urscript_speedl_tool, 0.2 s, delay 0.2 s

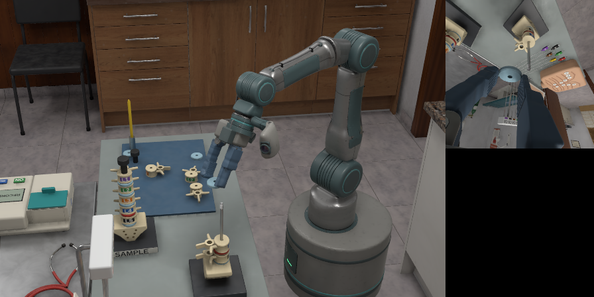R -4 883 1264, -36 83 -42, 65 -10 -75, 40. Base. Camera 2044, 0 53 85, 100 0 0

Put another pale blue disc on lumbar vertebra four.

speedl(in_tool([0.007, 0.038, 0.045, -0.03, 0.01, -0.04]), a=5)
rq_move(168)
set_base([0.000, 0.000, 0.00])
